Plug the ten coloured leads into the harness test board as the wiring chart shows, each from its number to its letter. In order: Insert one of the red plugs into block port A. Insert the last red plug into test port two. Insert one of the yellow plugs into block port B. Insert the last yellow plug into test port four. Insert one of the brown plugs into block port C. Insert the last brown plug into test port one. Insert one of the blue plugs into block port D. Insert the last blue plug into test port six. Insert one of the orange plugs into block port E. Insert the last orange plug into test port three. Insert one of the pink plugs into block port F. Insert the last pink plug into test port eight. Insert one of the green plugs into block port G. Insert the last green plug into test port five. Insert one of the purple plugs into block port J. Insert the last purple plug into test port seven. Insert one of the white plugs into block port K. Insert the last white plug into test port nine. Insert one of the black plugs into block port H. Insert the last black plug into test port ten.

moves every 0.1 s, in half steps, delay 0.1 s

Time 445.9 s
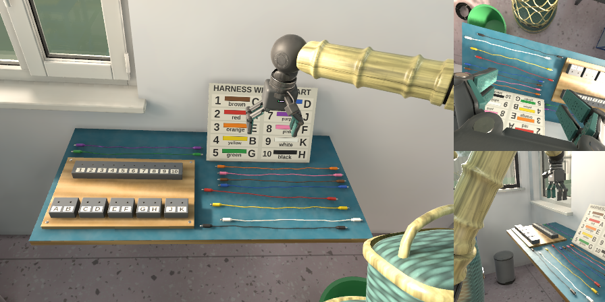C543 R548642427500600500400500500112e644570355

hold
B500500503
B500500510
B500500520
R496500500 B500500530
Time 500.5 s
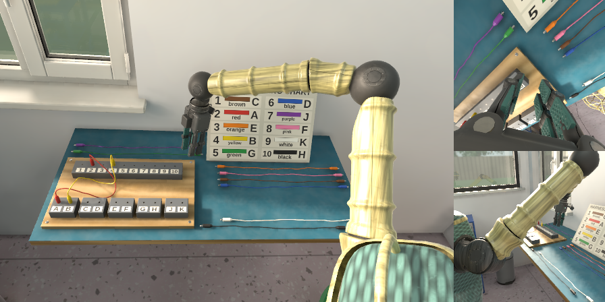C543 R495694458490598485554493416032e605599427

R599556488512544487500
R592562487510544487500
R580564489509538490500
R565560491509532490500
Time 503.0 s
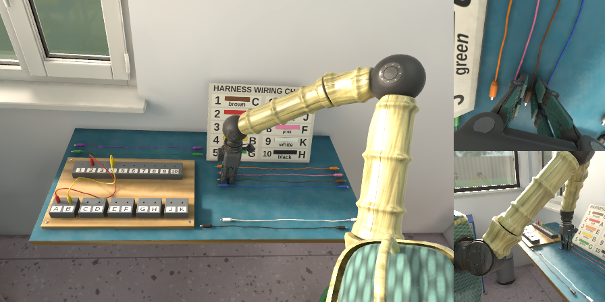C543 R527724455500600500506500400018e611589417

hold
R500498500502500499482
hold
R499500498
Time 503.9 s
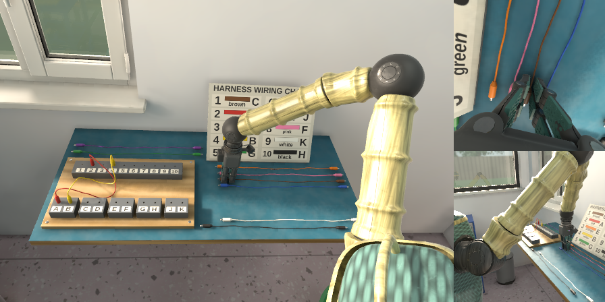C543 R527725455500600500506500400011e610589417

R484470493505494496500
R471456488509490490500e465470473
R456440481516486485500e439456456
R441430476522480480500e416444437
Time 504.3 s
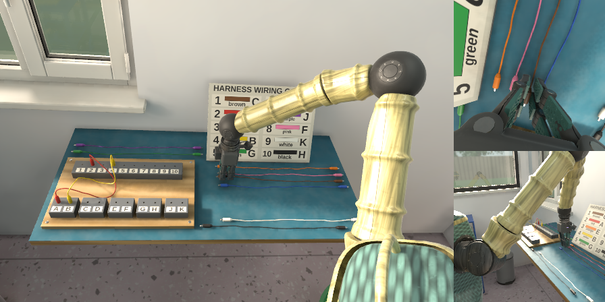C543 R524719454503600504510504401011e607585413

R425422470527474476500
R414422464530472473500
R403430457531470470500
R398442455533468469500e361466401
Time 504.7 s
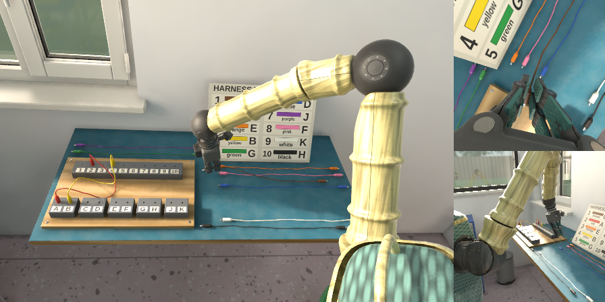C543 R511705449515596522527517405011e585573396

R392458453534470471500e361482401
R390470452534470471500e359498397
R384482448534468471500e358512395
R381490445532468472500
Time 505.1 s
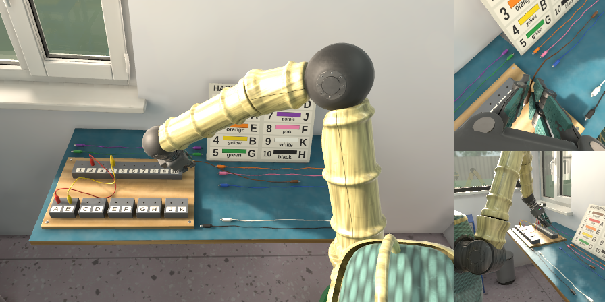C543 R486692438528580552555531423011e555568374

R382494444532468472500
R382494444534468471500e378544396
R382496442534468471500e398552435
R382496442534468471500e422556495
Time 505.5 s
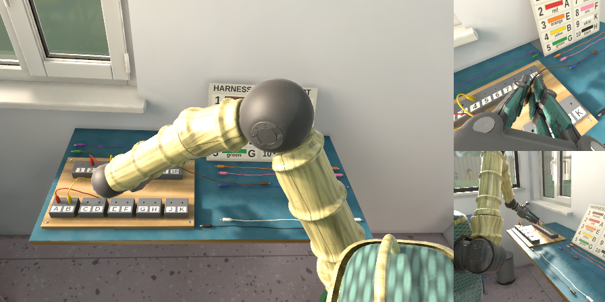C543 R460690425528558576578532447011e527575351

R380498443534468471500e430562520
R382500444534468471500e429568522
R391510445534468471500e432572523
R405522452534468471500e434578529
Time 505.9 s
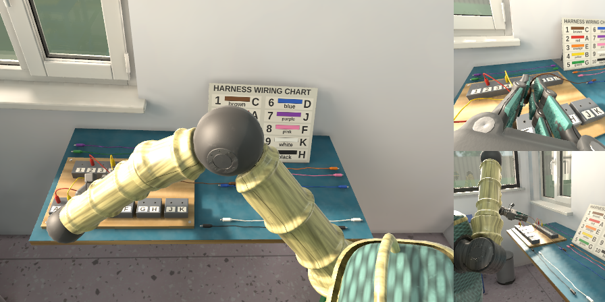C543 R434690412518532593594523474011e510589352

R424536468531470475500e441578530
R441546481528474478500e447568513
R461548499523480482500e456554498
R479544513516484487500e471546514
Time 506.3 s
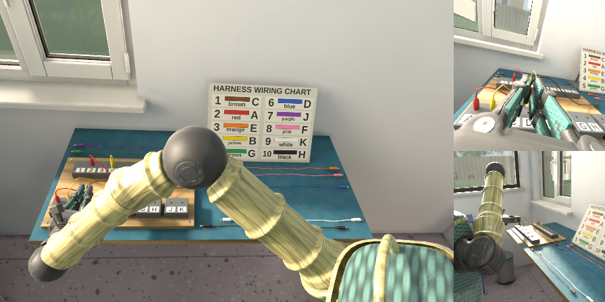C543 R416697403502509600600507497011e497605356

R491532525510490492500e490534539
R499520530e498522538
R501510523501498497500e500510522
R501502513
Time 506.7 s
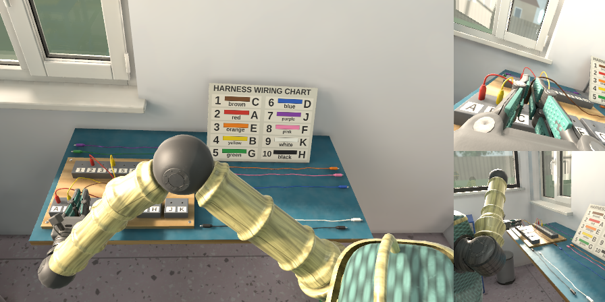C543 R413705407495500600600500505011e493613361

R501500508
hold
hold
hold
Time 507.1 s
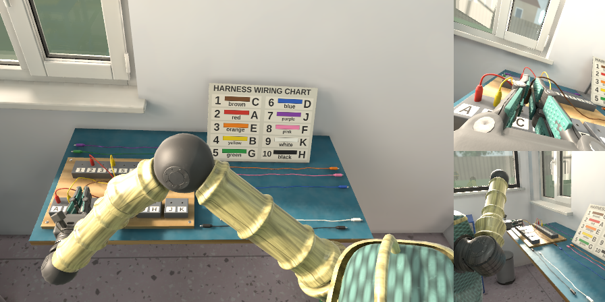C543 R413705409494500600600499506011e493613362

hold
R500504500501500502500
R500508500502500504500
R500512500
R500512500503500501500
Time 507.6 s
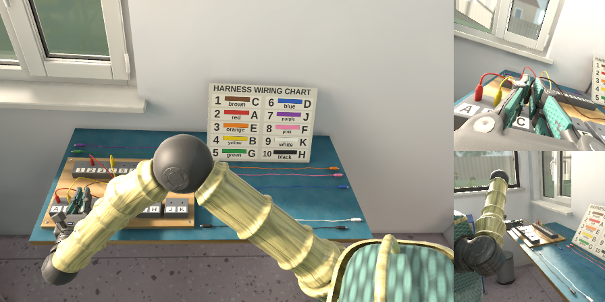C543 R413706409494500600600501506011e493614362

R502510499
R500510500
R500508500
R500510500
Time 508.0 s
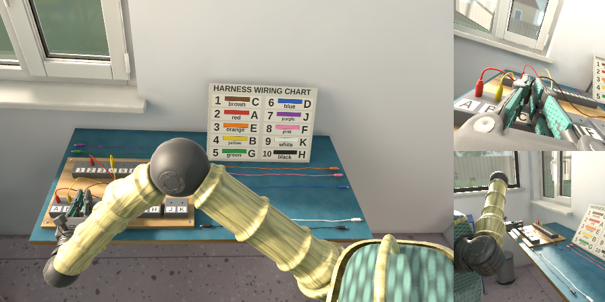C543 R413708409494498600600501506011e491615361

R500510500
R501512502e499508509
R501514502
R501516502
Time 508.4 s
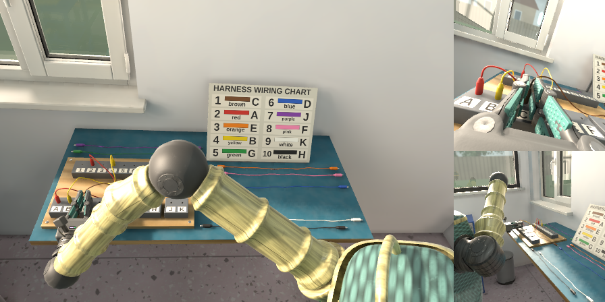C543 R413709409494498600600501506011e491617361

R499518503
R499520503
R501516502
R501518502
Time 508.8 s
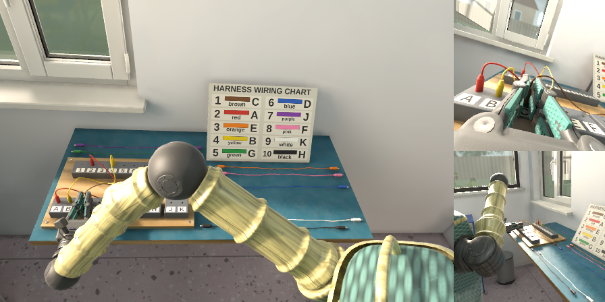C543 R413711409494497600600501506011e490618361

R501522502
R499502503497500499500
hold
hold
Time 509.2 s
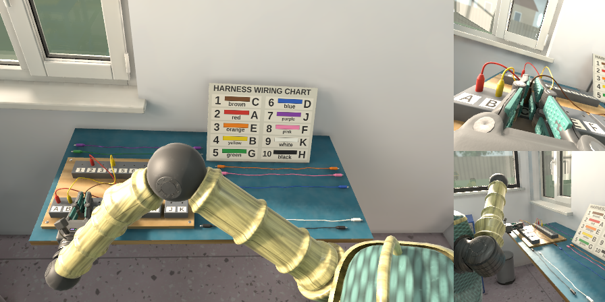C543 R413711409494497600600501506011e490618361

hold
hold
hold
R500500500498500501500
hold
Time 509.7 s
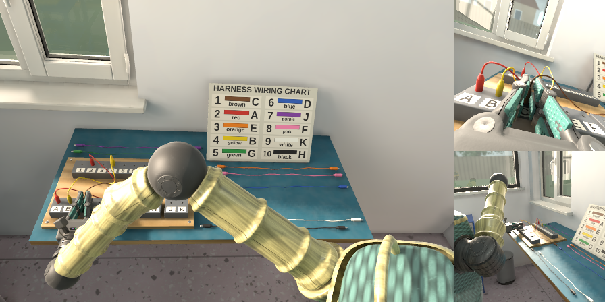C543 R413711409494498600600501506011e490618361

hold
R500498500
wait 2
R500498500500500500510
R500498500500500500507
hold
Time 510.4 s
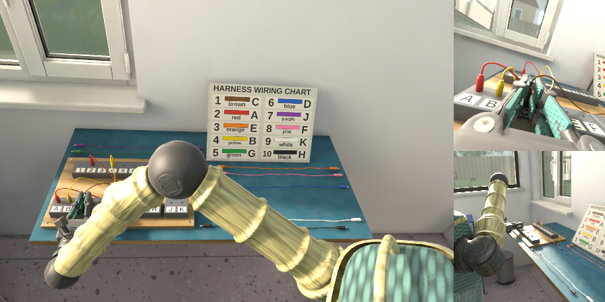C543 R413711409494499600600501506015e491617361

hold
R501498497
R501494493
R502484488498504501500
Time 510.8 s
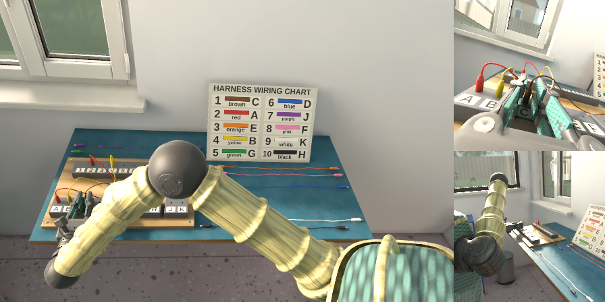C543 R413711409494499600600501506018e491617361

R503468486496510502500
R506450487495516504500e515476500
R514436492491522506500e523470508
R527430502488530507514e528466515
